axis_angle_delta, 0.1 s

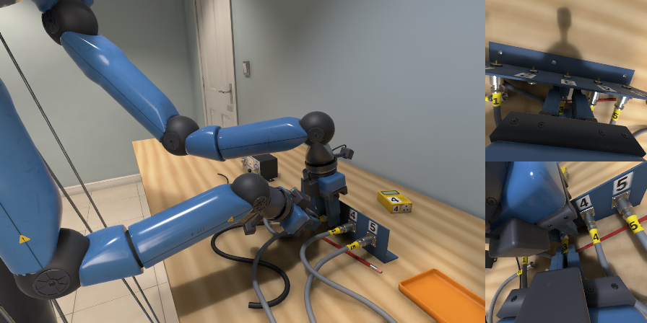R 587 -27 890, 70 38 -60, 22 -92 -32, 11. L 634 -19 890, 18 1 -98, 24 -97 3, 25. Base. Camera 350 -590 1262, 13 93 -34, 99 -16 -5

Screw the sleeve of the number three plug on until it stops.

right position: 0.0 0.1 0.0; rotation: 0.38 -0.60 0.70 0.3; gripper: 0.9
left position: -0.2 0.8 0.5; rotation: -0.79 -0.55 -0.26 0.1; gripper: 2.4
base: 0.0 0.0 0.0
